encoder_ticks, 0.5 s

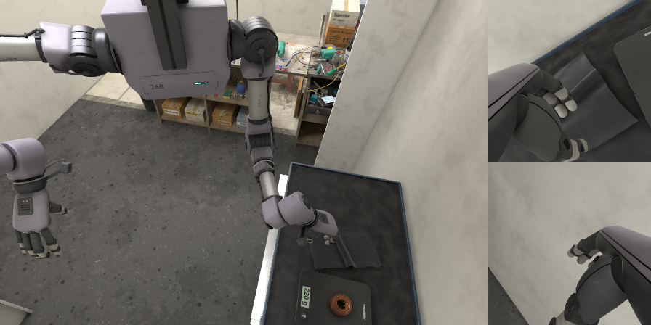R joints -25 105 129 -136 40 -109, 378 -353 258, 0 0 -100, 100 0 0, 96, tips 15 -12 123, 26 105 124, 5 106 125, -16 106 122, -40 102 103. L joints 3 2 93 -35 -92 82, 421 386 77, 0 0 -100, -9 -100 0, 40, tips 15 -19 124, 23 -74 125, 5 -75 125, -13 -75 122, -34 -76 109. Torso joints 709. Base. Camera 752 89 928, -63 9 -77, 14 99 0
1761,3244,3518,501,2506,803,96,15,-12,123,26,105,124,5,106,125,-16,106,122,-40,102,103,2087,2066,3106,1645,1001,2980,40,15,-19,124,23,-74,125,5,-75,125,-13,-75,122,-34,-76,109,709,0,0,2048

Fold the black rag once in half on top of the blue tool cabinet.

1768,3230,3516,509,2513,783,96,15,-12,123,26,105,124,5,106,125,-16,106,122,-40,102,103,2068,2065,3028,1644,1099,3013,40,14,-19,124,23,-74,126,5,-75,125,-14,-75,122,-34,-75,110,709,0,0,2048
